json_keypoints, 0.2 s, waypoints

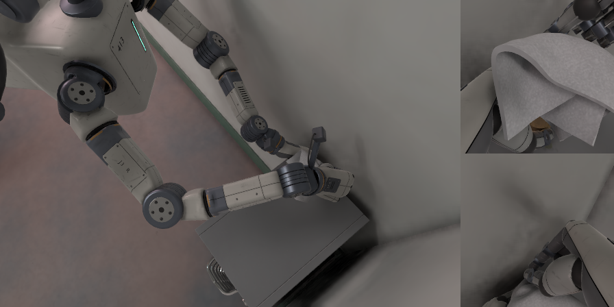R 610 -181 114, 3 55 -84, 97 -22 -10, 0, tips 18 39 124, 17 51 125, 6 45 63, -10 43 56, -22 42 51. L 567 -192 16, 34 -69 -64, -92 -39 -7, 22, tips 15 -21 125, 15 -72 126, 6 -45 63, -10 -43 56, -22 -41 51. Camera 440 -467 855, -12 38 -92, 99 13 -7
{"right": {"points": [606.4, -246.8, 214.6, 600.7, -179.2, 115.1, 620.1, -183.5, 113.0], "thumb": [17.7, 38.9, 124.2], "index": [16.7, 51.2, 125.4], "middle": [6.1, 45.1, 62.5], "ring": [-10.3, 43.1, 55.9], "little": [-22.1, 42.0, 50.8]}, "left": {"points": [526.5, -108.8, 92.7, 547.8, -200.0, 14.8, 586.6, -183.6, 17.6], "thumb": [14.9, -21.1, 124.5], "index": [14.8, -71.7, 125.5], "middle": [6.4, -44.9, 62.8], "ring": [-10.5, -42.6, 55.8], "little": [-21.9, -41.5, 51.2]}}

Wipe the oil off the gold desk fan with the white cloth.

{"right": {"points": [612.8, -235.3, 208.0, 604.1, -170.3, 107.1, 623.5, -174.7, 104.6], "thumb": [20.8, 76.6, 103.2], "index": [25.5, 14.7, 102.2], "middle": [6.1, 45.1, 62.4], "ring": [-10.4, 43.3, 55.8], "little": [-21.7, 42.0, 50.8]}, "left": {"points": [526.6, -108.8, 92.4, 554.9, -197.1, 15.0, 579.7, -186.5, 16.9], "thumb": [17.8, -55.6, 113.0], "index": [19.7, -38.8, 113.2], "middle": [6.4, -44.9, 62.7], "ring": [-10.7, -42.8, 55.4], "little": [-21.1, -40.6, 52.0]}}
